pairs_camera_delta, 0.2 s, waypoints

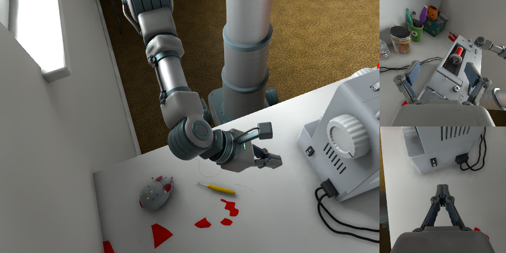R 186 77 600, 85 26 47, 4 85 -53, 0. L 496 -67 354, -69 71 11, -70 -70 14, 96. Camera 1379, -14 -51 -85

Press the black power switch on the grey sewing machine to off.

R: position x=+16 y=-1 z=+8 rotation rx=+0.6 ry=-1.8 rz=-1.4 | L: position x=+0 y=+0 z=+0 rotation rx=-0.1 ry=+0.1 rz=+0.0
